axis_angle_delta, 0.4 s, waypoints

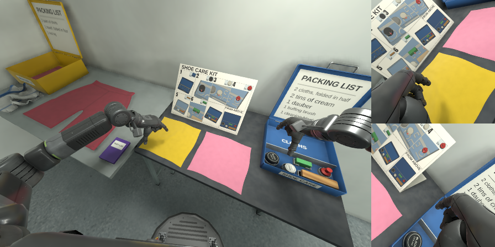R 410 -341 194, 0 0 -100, 100 0 0, 72, tips 15 -12 123, 15 105 124, 6 43 75, -10 40 67, -21 39 60. L 453 178 98, -3 -4 -100, -69 72 -1, 71, tips 15 12 123, 15 -106 124, 6 -43 75, -10 -40 66, -22 -39 59. Base. Head 5 48. Camera 75 6 631, 66 6 -75, 9 -100 0

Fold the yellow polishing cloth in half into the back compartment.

right position: 1.4 4.0 -1.7; rotation: 0.21 0.00 -0.98 2.8; gripper: 5.4; thumb: 0.0 1.2 0.1; index: 0.0 -1.7 0.1; middle: 0.0 0.0 0.0; ring: 0.0 0.0 0.0; little: 0.0 0.0 0.0
left position: 2.6 1.6 0.2; rotation: -0.07 0.07 1.00 6.8; gripper: 4.8; thumb: 0.0 -1.7 0.1; index: 0.0 1.8 0.1; middle: 0.0 0.0 0.0; ring: 0.0 0.0 0.0; little: 0.1 0.1 -0.1
base: 0.0 0.0 0.0
